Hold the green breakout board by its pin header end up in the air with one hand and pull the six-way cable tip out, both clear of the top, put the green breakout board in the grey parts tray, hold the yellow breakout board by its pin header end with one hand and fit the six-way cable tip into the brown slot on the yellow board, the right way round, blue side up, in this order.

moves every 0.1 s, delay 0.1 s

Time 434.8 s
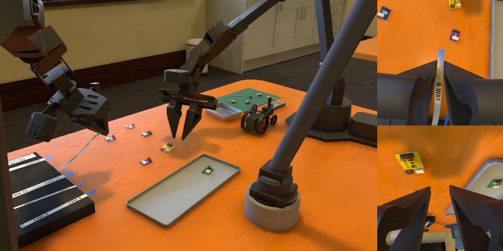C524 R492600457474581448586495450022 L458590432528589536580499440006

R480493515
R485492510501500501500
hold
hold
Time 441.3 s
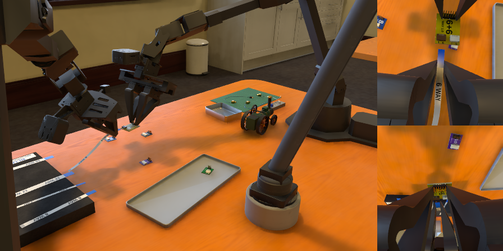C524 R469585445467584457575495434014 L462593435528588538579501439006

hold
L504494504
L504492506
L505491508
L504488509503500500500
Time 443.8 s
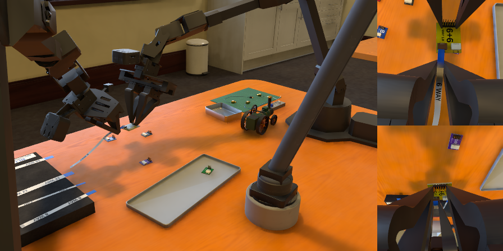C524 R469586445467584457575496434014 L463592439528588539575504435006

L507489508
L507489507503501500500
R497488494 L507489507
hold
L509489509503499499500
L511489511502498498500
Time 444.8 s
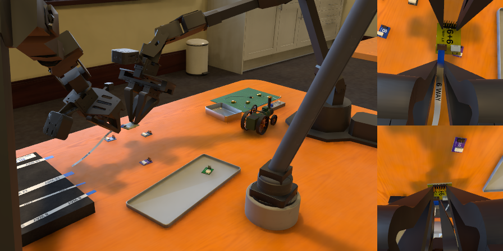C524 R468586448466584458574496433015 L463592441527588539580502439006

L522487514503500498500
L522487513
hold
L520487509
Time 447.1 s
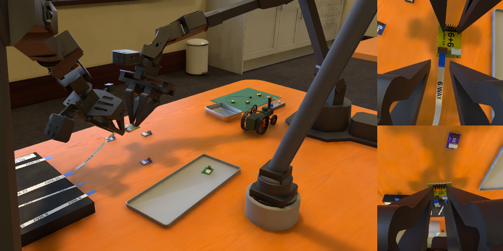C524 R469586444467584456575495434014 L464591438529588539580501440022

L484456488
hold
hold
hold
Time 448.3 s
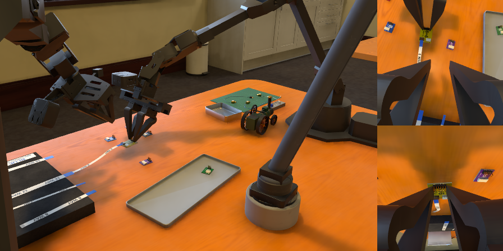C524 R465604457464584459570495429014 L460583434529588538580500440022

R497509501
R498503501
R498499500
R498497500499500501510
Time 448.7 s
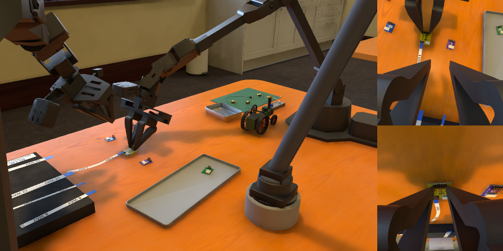C524 R465608457463584459570496429014 L460583434529588538580500440022

hold
R498496500
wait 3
R498479504499501502500
R500462508499501503500
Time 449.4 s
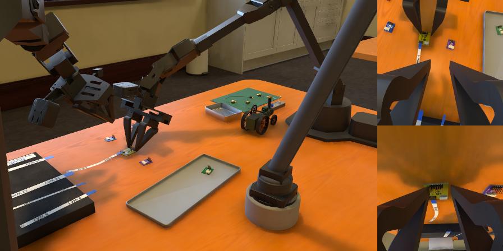C524 R465608457464583459570495429025 L460583434529588538580500440022

R504443512
R506428516
R507430517
R507441516
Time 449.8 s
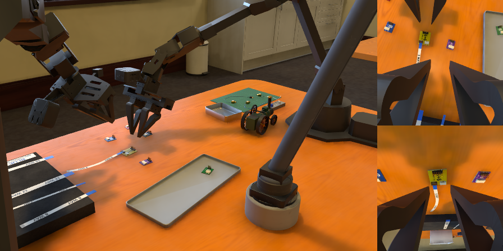C524 R468595460464583458570495429024 L460583434529588538580500440022

R505458511
R502470507
hold
hold
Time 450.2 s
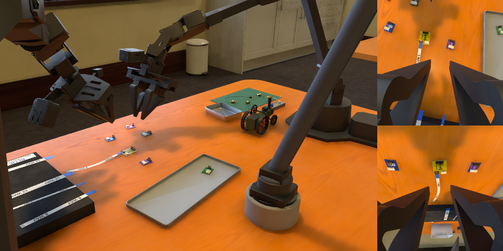C524 R469589462464583458570495429024 L460583434529588538580500440022

hold
hold
hold
hold
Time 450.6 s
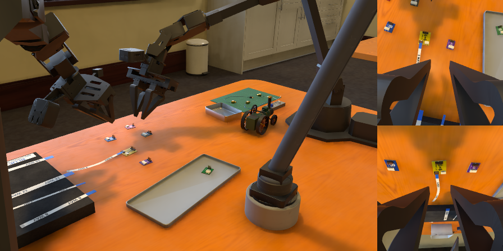C524 R470589462464583458570495429024 L460583434529588538580500440022

hold
hold
hold
hold
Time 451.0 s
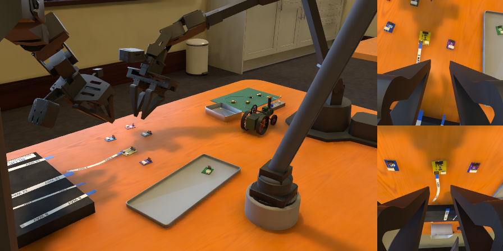C524 R470589462464584458570495429024 L460583434529588538580500440022

done
